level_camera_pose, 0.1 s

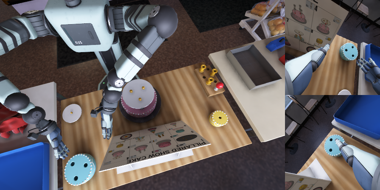R -340 609 22, 87 39 -29, -49 70 -52, 24, tips 46 87 63, 22 120 81, 3 129 86, -15 122 82. L -245 580 105, -88 42 -22, -48 -73 49, 25, tips 46 -87 63, 22 -121 81, 4 -128 86, -14 -121 82. Base. Camera 799, -5 91 40, 100 5 0
R415652256587539471451570448024t500500500i500500500m500500500r500500500 L439645276412542478452427549025t500500500i500500500m500500500r500500500 B500500500

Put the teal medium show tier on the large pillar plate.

R405657246590535473456566439024 L428650269413541471450431552025
